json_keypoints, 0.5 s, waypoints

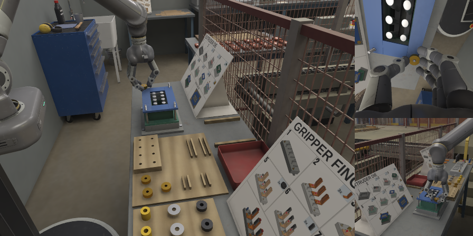R 545 246 997, 0 0 -100, -100 6 0, 24, tips 0 -23 176, 30 16 177, 0 24 179, -30 18 177. Base. Camera 340 -745 1427, 29 80 -53, 93 -36 -4
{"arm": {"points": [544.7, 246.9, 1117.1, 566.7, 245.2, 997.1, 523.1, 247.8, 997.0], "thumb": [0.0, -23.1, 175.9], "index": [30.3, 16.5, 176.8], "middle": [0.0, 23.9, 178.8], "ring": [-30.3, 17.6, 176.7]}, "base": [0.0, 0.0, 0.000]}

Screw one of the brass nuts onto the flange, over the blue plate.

{"arm": {"points": [543.7, 244.8, 1117.1, 565.2, 259.9, 997.1, 523.2, 229.4, 997.0], "thumb": [0.0, -27.8, 176.1], "index": [30.3, 21.5, 176.8], "middle": [0.0, 28.7, 178.6], "ring": [-30.3, 22.6, 176.7]}, "base": [0.0, 0.0, 0.001]}
